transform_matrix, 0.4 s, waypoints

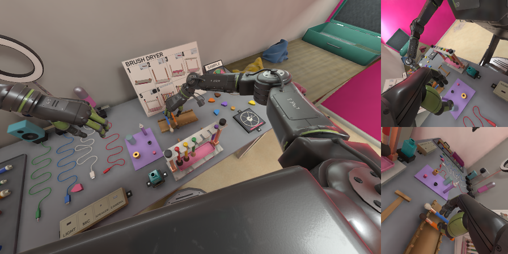R 531 -51 81, 9 9 -99, -17 98 7, 19, tips 15 30 124, 24 64 125, 7 64 125, -10 40 66, -21 39 59. L 369 222 282, 0 -1 -100, 11 99 -1, 42, tips 15 -18 124, 24 -75 125, 6 -76 126, -10 -40 66, -22 -39 59. Base. Head -16 56. Camera 92 -18 625, 53 -15 -83, -27 -96 0
right matrix: -0.981 -0.174 0.091 0.531 -0.166 0.982 0.087 -0.051 -0.105 0.070 -0.992 0.081; gripper: 0.019; thumb: 0.015 0.030 0.124; index: 0.024 0.064 0.125; middle: 0.007 0.064 0.125; ring: -0.010 0.040 0.066; little: -0.021 0.039 0.059
left matrix: -0.994 0.109 0.003 0.369 0.109 0.994 -0.007 0.222 -0.004 -0.007 -1.000 0.282; gripper: 0.042; thumb: 0.015 -0.018 0.124; index: 0.024 -0.075 0.125; middle: 0.006 -0.076 0.126; ring: -0.010 -0.040 0.066; little: -0.022 -0.039 0.059
base: 0.000 0.000 0.000
head: -0.272 0.984

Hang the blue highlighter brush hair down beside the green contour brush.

right matrix: -0.991 -0.134 0.008 0.543 -0.133 0.991 0.020 -0.010 -0.011 0.019 -1.000 0.058; little: -0.021 0.040 0.059
left matrix: -0.994 0.109 0.003 0.369 0.109 0.994 -0.009 0.222 -0.004 -0.008 -1.000 0.282; middle: 0.006 -0.076 0.125; ring: -0.010 -0.040 0.065; little: -0.021 -0.039 0.059
